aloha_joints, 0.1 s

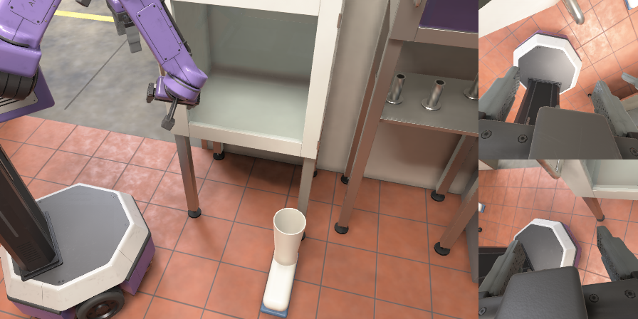R joints 145 6 -13 126 78 -62 -112, 390 -189 798, 1 69 -73, 88 -35 -33, 94. L joints 123 16 75 111 92 90 -120, 358 -26 907, 0 0 -100, 0 -100 0, 94. Torso joints 619. Camera 141 -1016 1449, 33 61 -72, 87 -49 -2
[2.149, 0.283, 1.313, 1.936, 1.609, 1.571, -2.090, 1.00, 2.537, 0.098, -0.233, 2.192, 1.365, -1.088, -1.951, 1.00, 0.619]

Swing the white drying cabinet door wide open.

[2.149, 0.283, 1.314, 1.936, 1.609, 1.572, -2.090, 1.00, 2.470, 0.224, -0.113, 2.166, 1.509, -1.125, -2.306, 1.00, 0.619]
